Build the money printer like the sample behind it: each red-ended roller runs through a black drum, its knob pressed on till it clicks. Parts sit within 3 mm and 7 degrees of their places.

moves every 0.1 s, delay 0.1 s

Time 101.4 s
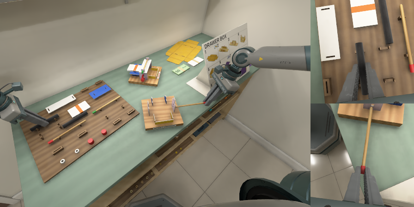C549 R564636369470595494482500598009e642544316 L372638340518597518571500429016e338545250

L512475501
L524473502500501500500e504485509
L542475504
L556479507500502500500
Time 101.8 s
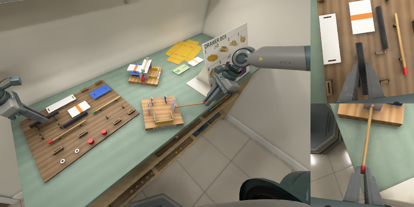C549 R564636369470595494482500598009e642544316 L376632341518597519571500429016e338542250

L566482508500502500500
L570484509500502500500
L571484508500502499500e520485542
L571484508500502499500e523483544
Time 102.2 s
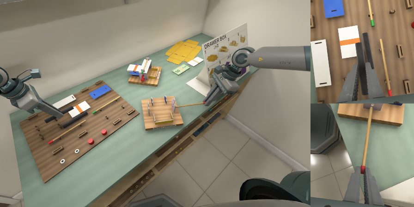C549 R564637369470595494482500598009e642544316 L396626344518597518569501428016e342538259

L571484508500503499500e526483545
L571484508e529483546
L571484508
L571484508500502500500
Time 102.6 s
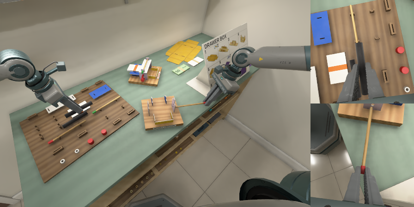C549 R564636369470595494482500598009e642544316 L419621347519597517567500426016e349532273

L570485508500502500500
L570485508500503499500e542486546
L570485507
L571485508501502499500
